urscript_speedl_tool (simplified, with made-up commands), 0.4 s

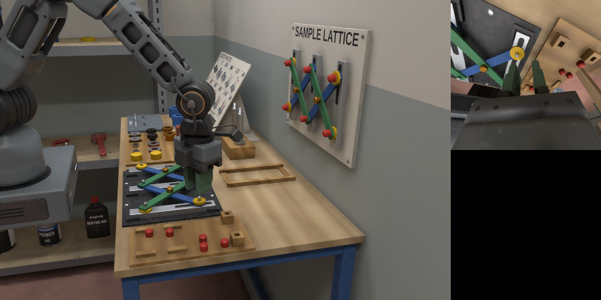R -58 361 765, 0 100 0, 72 0 -70, 24. Base. Camera 440, 0 34 94, 100 0 0

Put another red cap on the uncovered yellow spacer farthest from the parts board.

speedl(in_tool([-0.115, 0.171, 0.020, 0.00, 0.00, -0.10]), a=5)
rq_move(190)
set_base([0.000, 0.000, 0.000])
